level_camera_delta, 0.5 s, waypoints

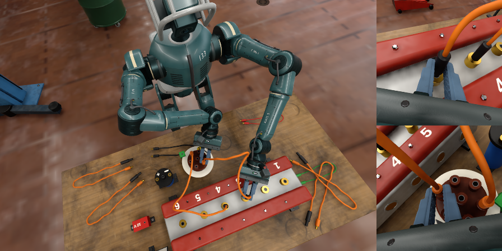R 17 759 192, -17 72 -67, -97 1 26, 14. L 183 770 48, -23 53 -82, -96 0 27, 15. Base. Camera 1711, -6 90 43, 100 7 0

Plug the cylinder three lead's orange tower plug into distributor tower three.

R500503499499500500486 L499532501500500499485 B500500500
